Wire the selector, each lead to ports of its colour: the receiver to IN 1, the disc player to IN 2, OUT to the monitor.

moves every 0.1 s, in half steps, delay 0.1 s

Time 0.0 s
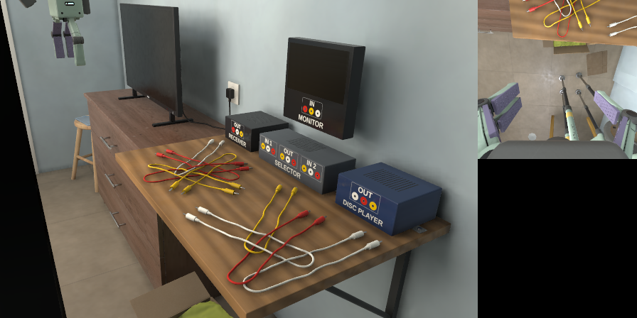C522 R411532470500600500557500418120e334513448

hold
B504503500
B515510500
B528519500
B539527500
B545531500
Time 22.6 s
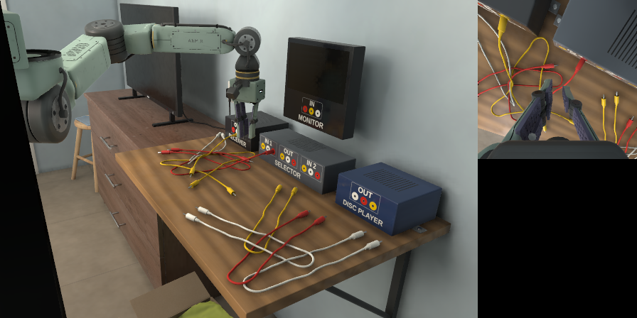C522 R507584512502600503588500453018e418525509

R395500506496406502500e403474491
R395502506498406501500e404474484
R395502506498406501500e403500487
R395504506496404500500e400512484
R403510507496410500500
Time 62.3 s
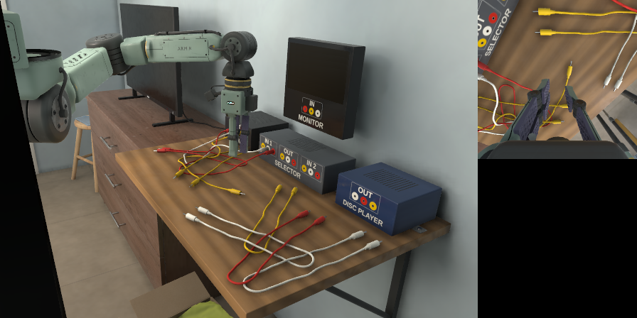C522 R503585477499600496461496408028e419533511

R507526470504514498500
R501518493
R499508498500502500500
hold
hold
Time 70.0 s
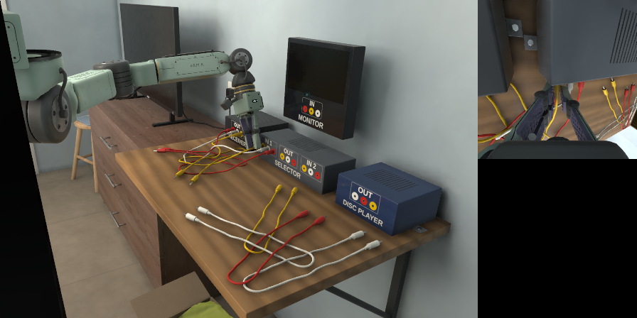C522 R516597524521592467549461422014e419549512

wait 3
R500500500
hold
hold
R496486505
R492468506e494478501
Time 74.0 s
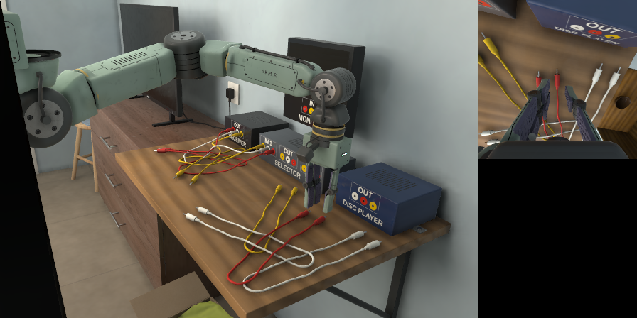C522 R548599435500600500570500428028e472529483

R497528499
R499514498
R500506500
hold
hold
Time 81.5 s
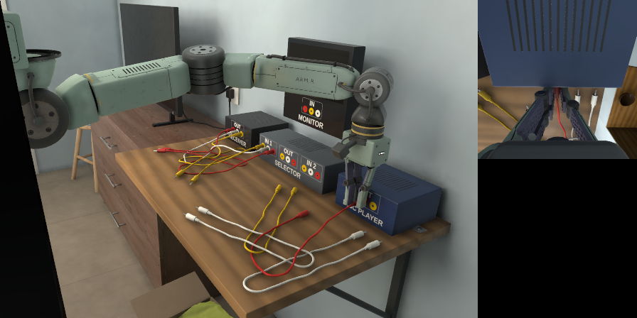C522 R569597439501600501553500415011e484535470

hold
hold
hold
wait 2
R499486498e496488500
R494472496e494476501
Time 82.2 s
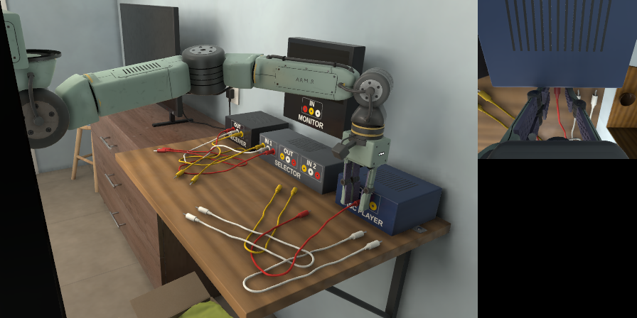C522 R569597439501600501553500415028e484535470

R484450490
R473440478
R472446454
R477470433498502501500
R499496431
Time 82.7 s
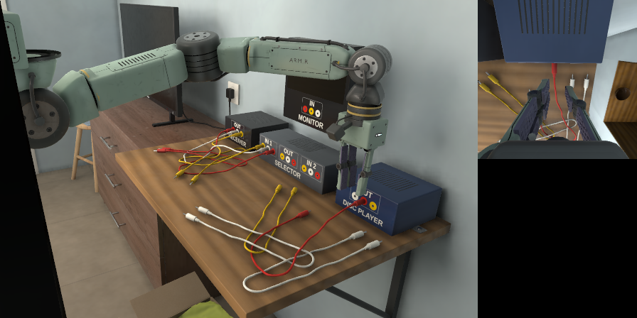C522 R564585432501600501553500415028e482527471

R517518446e526506460
R525526474
R521522496
R513512507500500500500
hold
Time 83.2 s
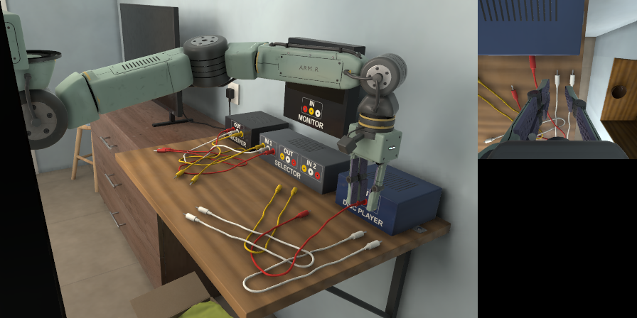C522 R568589424501600500552500415028e486529464

hold
hold
hold
R494514496
R487530493
R481556489500502500500
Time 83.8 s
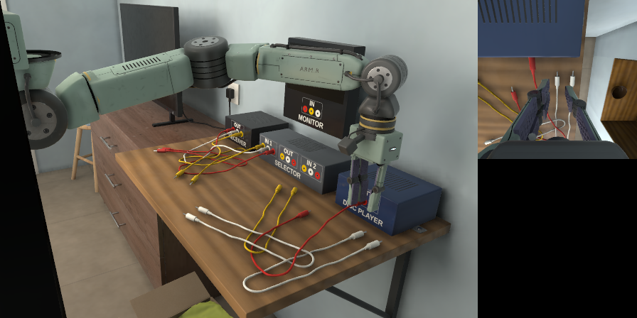C522 R568590423501600500552500415028e486530464

R479572486e498526514
R484568490
R493548495
R497528499
R500516500
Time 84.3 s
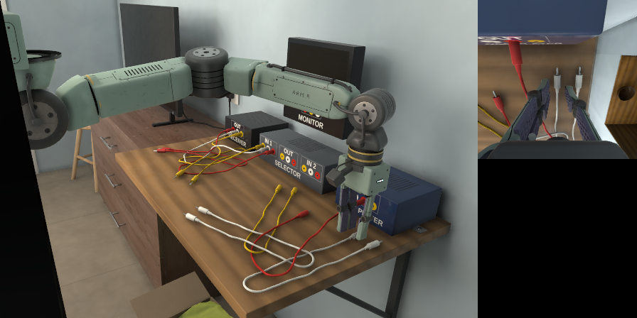C522 R564604421501600500551500414028e486536467

hold
hold
hold
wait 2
R500500500500500500472
hold
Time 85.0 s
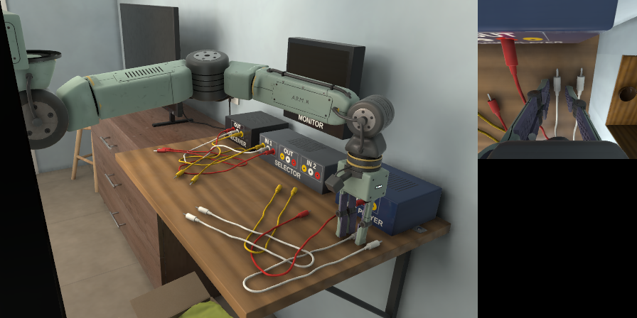C522 R564607421501600500551500414028e486537467

hold
hold
hold
hold
hold
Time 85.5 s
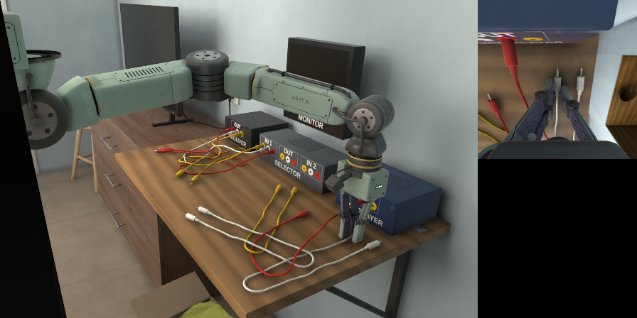C522 R564607421501600500551500414011e486537467

hold
R500498500
R500494500
R500476500497500499500
R500448500492500497500
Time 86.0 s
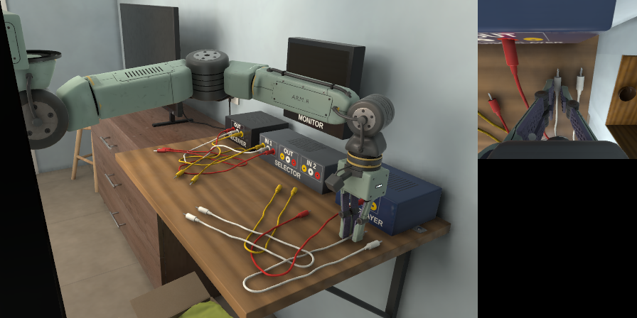C522 R564606421501600500551500414011e486537467

R495426512487500491500e472470537
R488414529480500488500e452466560
R477430552475498486500e433484584
R467458575474498484500e419502596
R462494584474498484500
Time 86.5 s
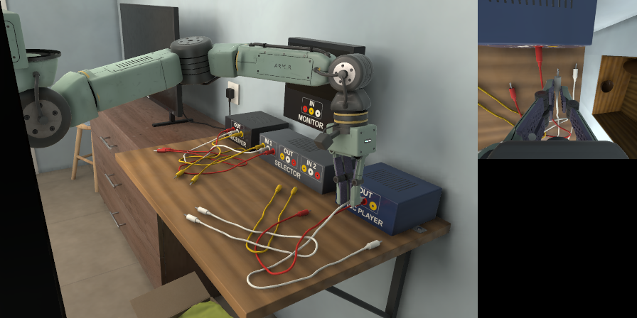C522 R560588428511598485551481416011e477531479

R471522575474500484500
R490540550478500489500
R511548521487500493500
R520542503
R516526496499500498500
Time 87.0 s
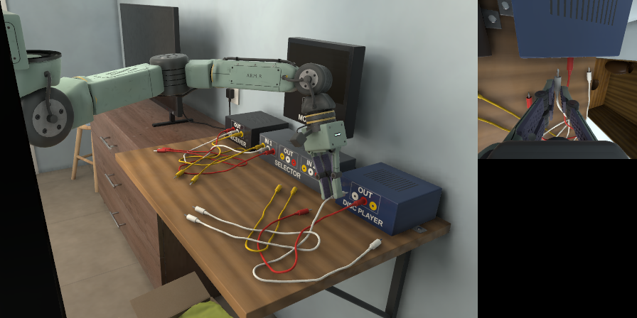C522 R557595442521592468548461421011e460542496

R508510498
hold
hold
hold
hold
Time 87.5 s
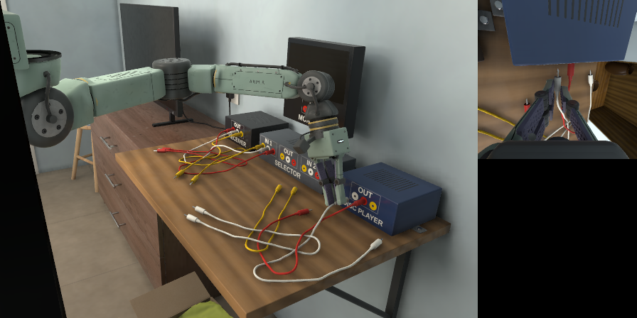C522 R559598442522592468548461421011e462545495

hold
R505500504500498500500
R510500506498496501500e505492497
R513500507e506492495
R512500505e504496495
R510500506e507504496
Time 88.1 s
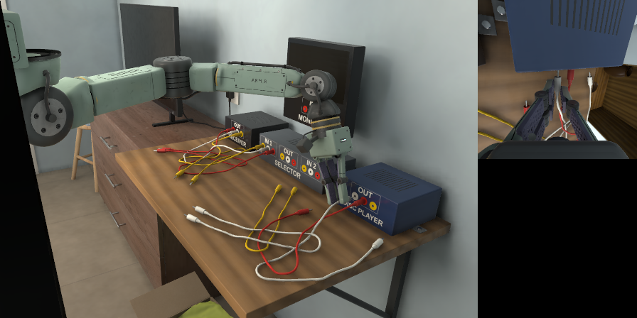C522 R561598443522592467550461423011e462543495

R513498507
R513500509
R516502510
R519502511501498497500
R519502511503500496500
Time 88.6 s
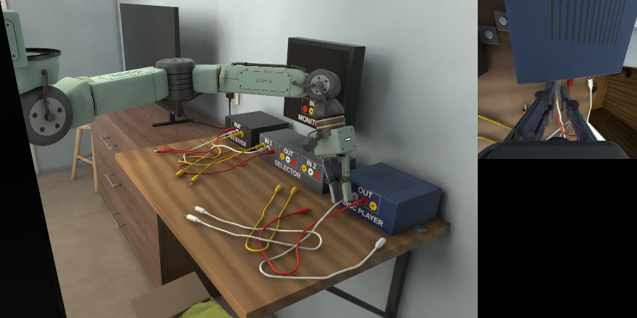C522 R563597444521592467550461423011e464544493

R520500512
R521500514
hold
R514498511
hold
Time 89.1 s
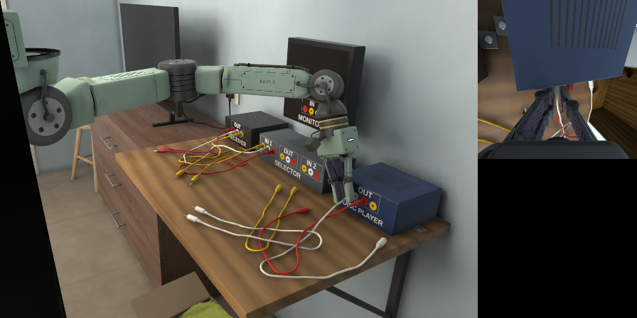C522 R565598445520592467549461422010e466545492

hold
R507498505
R501498502
R498498501
hold
hold
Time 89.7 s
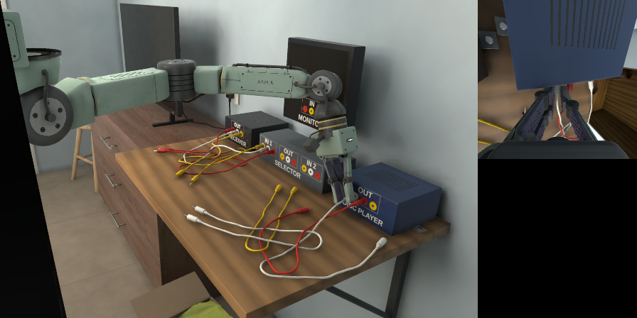C522 R565598445523592468549461422010e465545493

R501498502500500500517
hold
R500498500
hold
hold
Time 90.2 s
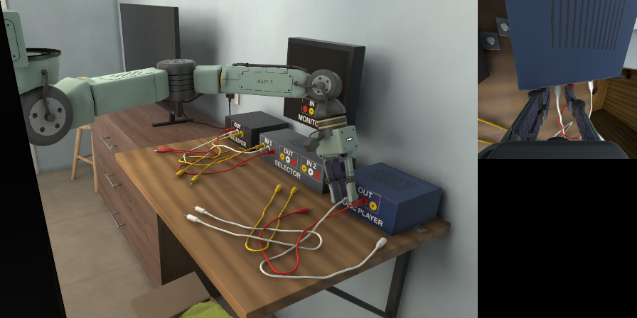C522 R565598445523592468549461422028e465545493

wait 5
R501502497
hold
hold
hold
R495500496
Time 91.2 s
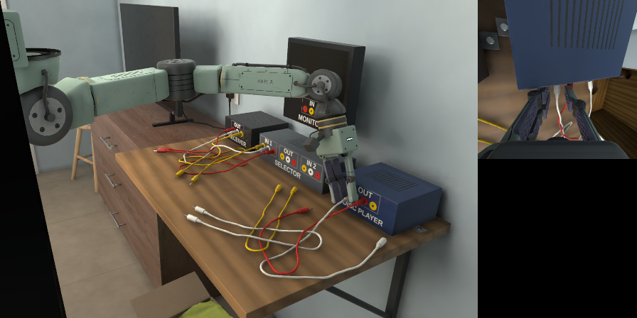C522 R565597445523592468549461422027e465545493

R492500493499502503500
hold
hold
hold
R500502500498500501473
R500502500500500500500
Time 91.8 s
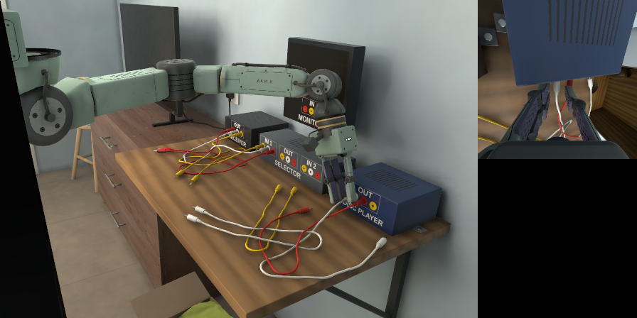C522 R564597444522592467549461422027e465545493

R504504503503500496500
R507504505507500492500
R507502505506498490500e496492505
R508498503e493488504
R509498504499496498500e502494499
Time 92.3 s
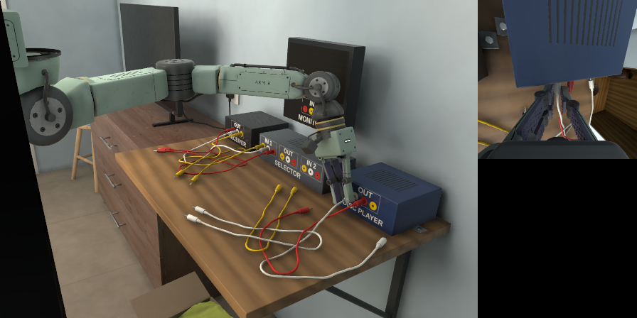C522 R564598445525592470548461421011e464544493

R509496504497494504500
R510496506496498506500
R511496508495502507500
R511498508496506505500
R511498508498508501500
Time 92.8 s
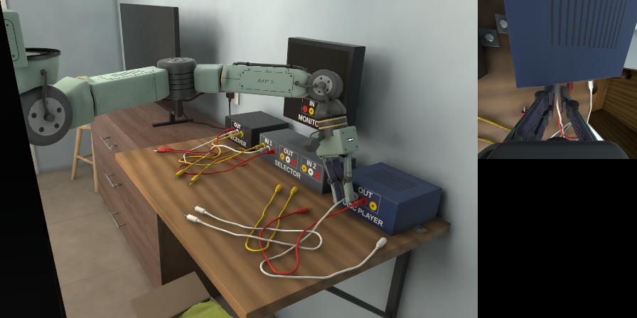C522 R564598445520592467551461423010e466544492

R511500508502506495500
R512500505504504491500
R512500505503498489500
R512500505503494492500
R512498505502494495500
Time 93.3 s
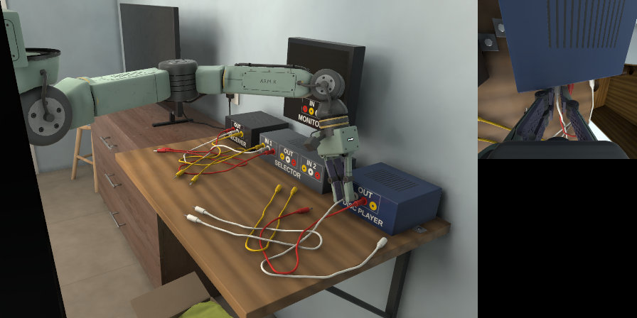C522 R565598445520592467547461421010e466545492

hold
hold
R509498504499500498500
R509498504496498502500
R512498505497498504500
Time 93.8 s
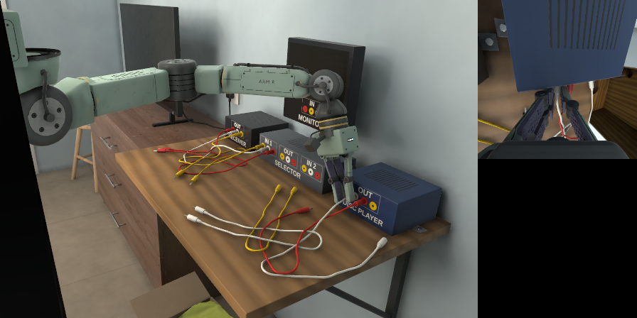C522 R565598445521592468549461422010e466545492

R512498505499496503500
R512500505501494497500
R511500503503494492500
R509500504504498487500
R510500506508502485500
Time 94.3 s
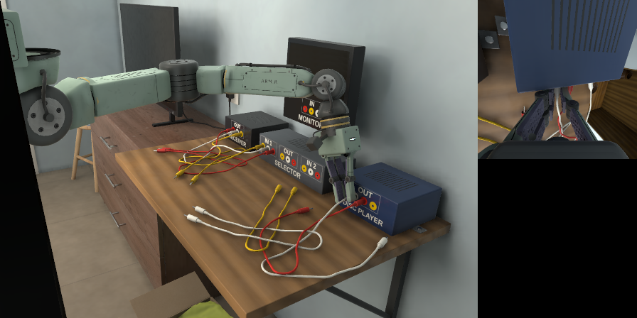C522 R565598445520592467552461423010e466545491

R510500506507506487500
R511500508504508494500
R513498507499506498500
R513498507498504501500e511496490
R514498506498498501500e510492493
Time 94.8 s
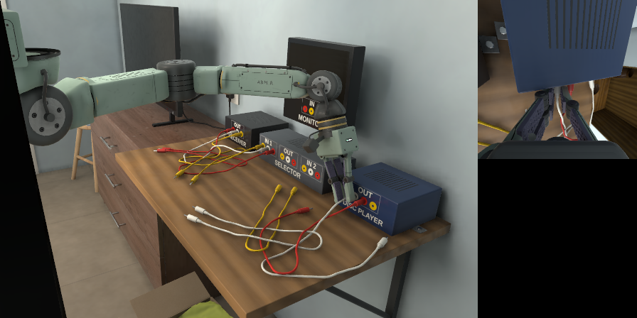C522 R565598445523592468546461420010e465545492

R514498506500494500500
hold
hold
R505500502500498496500
R499500498
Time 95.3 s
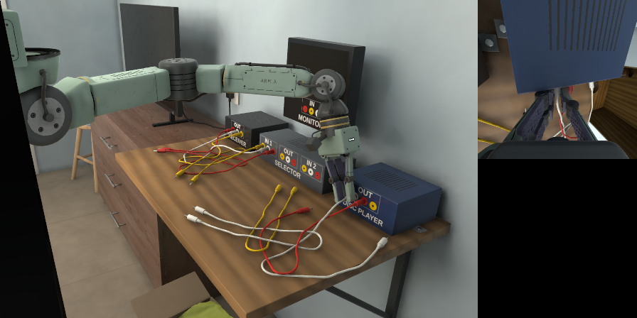C522 R565598445520592467549462421010e466544491

hold
R499498498
R499498498
hold
R499498498500500500517
hold
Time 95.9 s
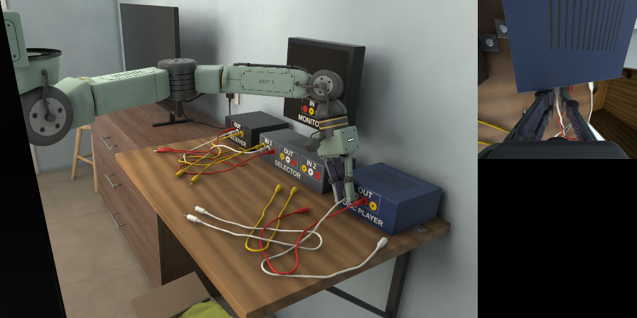C522 R565598445522592468549461422010e465544492

hold
hold
hold
hold
hold
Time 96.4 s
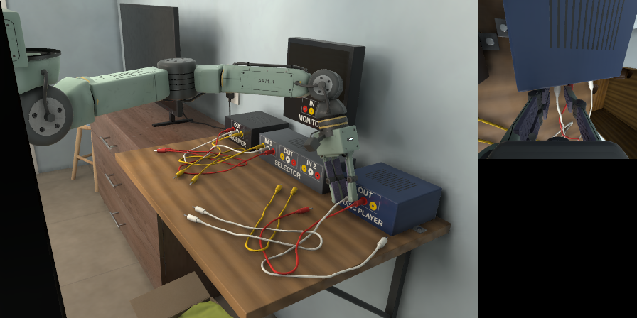C522 R565598445522592468549461422027e465544492

hold
R495488503
R483472502
R457456491503494501500
R434450476507488505500e460448523
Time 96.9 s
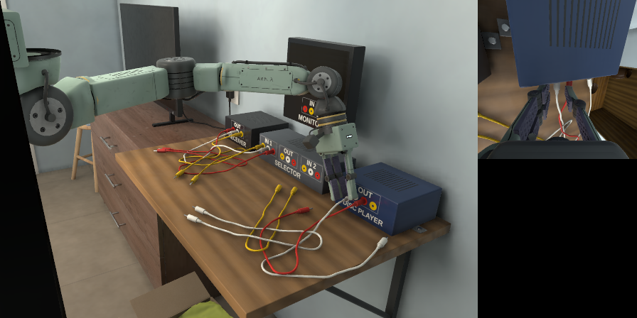C522 R563595445522592468549461422028e464543493

R412452473511480508500e453430522
R404460484514474513500
R402466514514470515500
R406474546513470516500
R411480572513470516500e429454523
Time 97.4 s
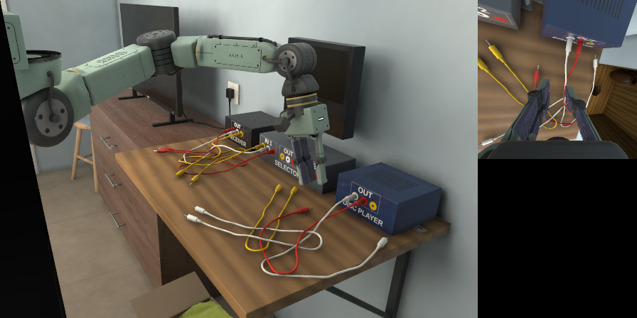C522 R542584442520596481565472429027e452528499

R421482583511470517500e430456518
R433484593512470519500e439464513
R452486594510470520500e456474507
R492488594509470518500e498500501
R529494584506474517500e538522494
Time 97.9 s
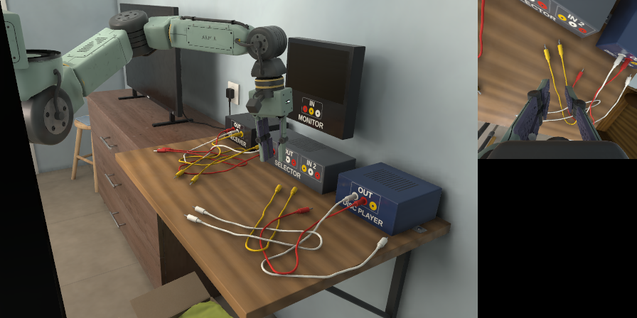C522 R524579463510599495584489447027e435518503

R543500559505480513500
R537502533505488509500
R520498512505494504500
hold
hold
